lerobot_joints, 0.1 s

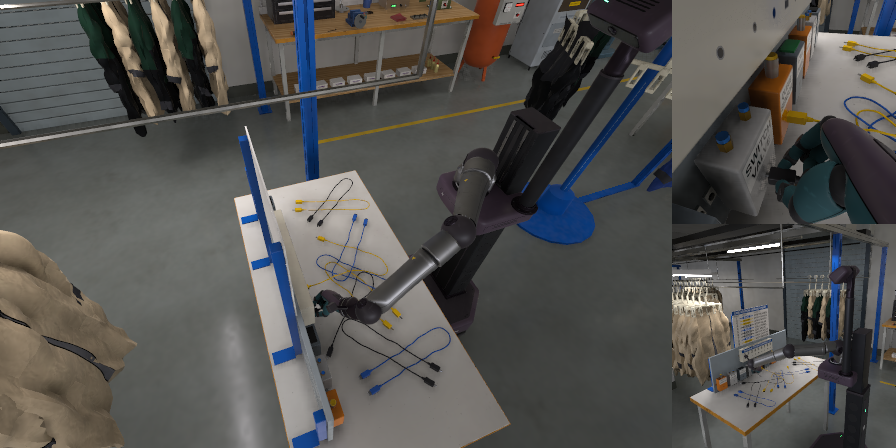R joints -43 90 -47 37 -4 59 148, 755 206 56, 60 -2 -80, -3 -100 0, 0, tips 10 42 121, 15 65 125, 6 45 63, -11 43 56, -22 42 51. Torso joints 762. Base. Camera 863 679 1087, -23 -61 -76, -94 34 1
{"j1.pos": -43.4, "j2.pos": 90.2, "j3.pos": -46.8, "j4.pos": 36.6, "j5.pos": -4.0, "j6.pos": 58.6, "j7.pos": 148.1, "grip.pos": 0, "thumb_x.pos": 10.4, "thumb_y.pos": 41.7, "thumb_z.pos": 120.9, "index_x.pos": 14.9, "index_y.pos": 65.0, "index_z.pos": 125.3, "middle_x.pos": 6.3, "middle_y.pos": 44.5, "middle_z.pos": 62.5, "ring_x.pos": -10.5, "ring_y.pos": 43.4, "ring_z.pos": 55.8, "little_x.pos": -22.4, "little_y.pos": 41.6, "little_z.pos": 50.6, "t1.pos": 762.3, "forward.pos": 0.0, "left.pos": 0.0, "turn_left.pos": 0.0}

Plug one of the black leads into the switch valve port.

{"j1.pos": -43.1, "j2.pos": 90.4, "j3.pos": -46.8, "j4.pos": 36.1, "j5.pos": -4.1, "j6.pos": 57.9, "j7.pos": 148.0, "grip.pos": 0, "thumb_x.pos": 20.2, "thumb_y.pos": 74.8, "thumb_z.pos": 101.0, "index_x.pos": 24.5, "index_y.pos": 20.5, "index_z.pos": 100.4, "middle_x.pos": 6.3, "middle_y.pos": 44.6, "middle_z.pos": 62.5, "ring_x.pos": -10.6, "ring_y.pos": 43.6, "ring_z.pos": 55.4, "little_x.pos": -22.0, "little_y.pos": 41.6, "little_z.pos": 50.6, "t1.pos": 762.2, "forward.pos": 0.2, "left.pos": 0.1, "turn_left.pos": 0.0}
